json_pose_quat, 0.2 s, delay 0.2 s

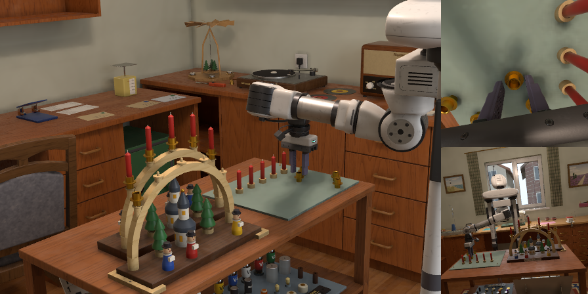R 654 -327 47, 0 0 -100, 98 -18 0, 34. Base. Camera -143 1484 706, 50 -82 -28, -86 -51 -3
{"arm": {"position": [0.654, -0.327, 0.047], "rotation": [0.001, -0.768, -0.641, 0.001], "gripper": 0.034}, "base": [0.000, 0.000, 0.000]}

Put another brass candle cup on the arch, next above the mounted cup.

{"arm": {"position": [0.654, -0.327, 0.038], "gripper": 0.000}}
